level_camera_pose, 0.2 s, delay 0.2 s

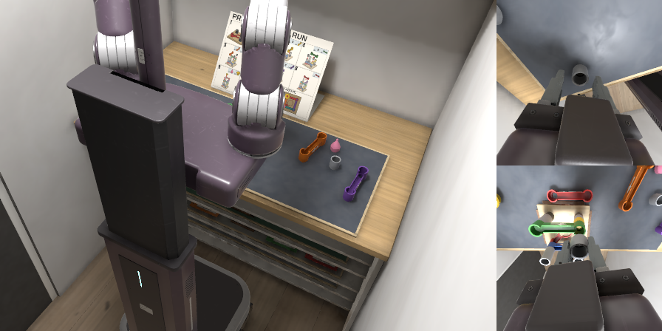R 93 875 1145, 0 100 -1, 97 0 -26, 33. L -325 1046 1240, 0 100 0, 49 0 -87, 56. Base. Camera 1111, 4 72 70, 100 -6 0
R523719536500600499597500474033 L419762560500600500549500413056 B500500500

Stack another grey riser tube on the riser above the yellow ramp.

R523730535500600499597500474023 L419767560500600500549500413056
